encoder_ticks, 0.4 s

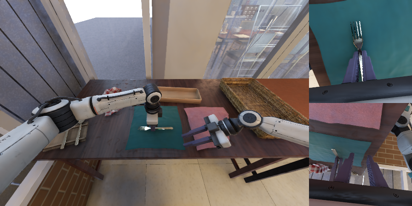R joints 62 71 -87 112 121 -44 -73, 378 -150 56, 1 75 -66, -100 2 0, 34. L joints 72 12 -85 84 70 -89 -20, 469 8 22, 4 0 -100, 100 -1 4, 9. Torso joints 360. Base. Head 0 45. Camera 152 0 532, 71 0 -70, 0 -100 0
2749,2852,1057,3322,3425,1542,1215,34,2863,2184,1086,2998,2845,1039,1825,9,360,0,0,2048,2047,2555

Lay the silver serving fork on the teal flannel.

2749,2852,1057,3321,3425,1542,1215,34,2858,2184,1083,2996,2840,1045,1826,0,360,0,0,2048,2047,2555
